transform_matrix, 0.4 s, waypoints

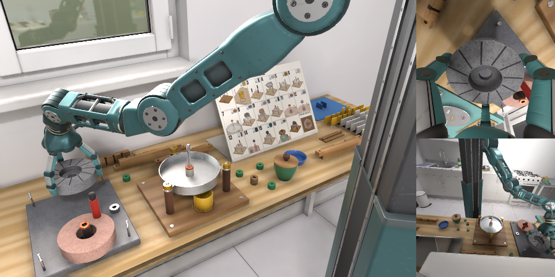R 659 -112 99, 0 0 -100, -80 60 0, 128, tips 0 -73 153, 62 36 153, -62 36 153. Base. Camera 140 552 633, 16 -85 -50, -98 -18 -2
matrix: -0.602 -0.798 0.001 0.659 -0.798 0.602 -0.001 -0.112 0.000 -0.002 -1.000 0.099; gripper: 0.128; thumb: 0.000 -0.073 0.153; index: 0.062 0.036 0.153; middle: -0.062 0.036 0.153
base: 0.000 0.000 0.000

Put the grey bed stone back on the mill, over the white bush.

matrix: -0.604 -0.797 0.002 0.658 -0.797 0.604 -0.002 -0.112 0.000 -0.003 -1.000 0.174; gripper: 0.113; thumb: 0.000 -0.042 0.154; index: 0.021 0.014 0.150; middle: -0.022 0.013 0.151
